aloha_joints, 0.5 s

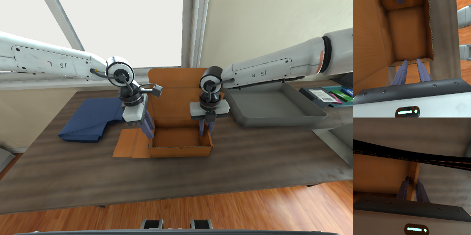R joints 113 21 -125 98 -73 67 -116, 457 -127 848, 0 -9 -100, 3 -100 9, 23. L joints 118 31 -124 105 -66 59 -26, 438 107 884, 0 -15 -99, -100 -4 0, 32. Torso joints 309. Base. Head 0 47. Camera 147 0 1278, 68 0 -73, 0 -100 0
[2.053, 0.536, -2.165, 1.839, -1.156, 1.035, -0.459, 0.25, 1.967, 0.373, -2.185, 1.703, -1.268, 1.177, -2.022, 0.18, 0.309, 0.000, 0.000, 0.000, -0.001, 0.820]

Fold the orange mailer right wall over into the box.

[2.045, 0.533, -2.175, 1.839, -1.171, 1.025, -0.459, 0.25, 1.946, 0.438, -2.185, 1.721, -1.286, 1.132, -2.059, 0.00, 0.307, 0.000, 0.000, 0.000, -0.004, 0.817]
